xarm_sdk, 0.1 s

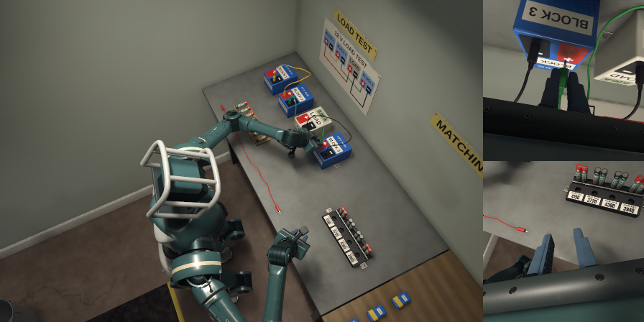R 417 -135 222, 47 47 -75, 71 -71 0, 30. L 613 293 133, 70 20 -68, -26 97 1, 13. Base. Camera 251 -504 1471, 0 50 -87, 98 -15 -9
right.set_servo_cartesian([416.7, -134.8, 221.6, 179.9, -41.5, 44.9])
right.set_gripper_position(228)
left.set_servo_cartesian([612.8, 292.6, 132.7, 178.9, 46.9, -165.9])
left.set_gripper_position(97)
base.move(0.0, 0.0, 0.0)

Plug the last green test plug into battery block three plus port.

right.set_servo_cartesian([416.5, -134.9, 221.8, 179.9, -41.5, 44.9])
left.set_servo_cartesian([612.4, 293.3, 131.2, 179.1, 46.9, -165.8])
left.set_gripper_position(4)
base.move(0.1, 0.1, 0.0)
